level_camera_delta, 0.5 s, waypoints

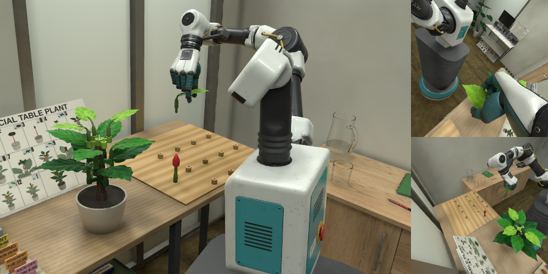R -17 426 1275, 10 99 -3, -29 0 -96, 22, tips 15 20 124, 15 69 125, 6 44 65, -10 42 57, -22 41 52. Base. Camera 823, 2 40 92, 100 -6 0

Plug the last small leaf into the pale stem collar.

R500500501500500500485t500505500i501494499m500500500r500500500l500500500 B537643502
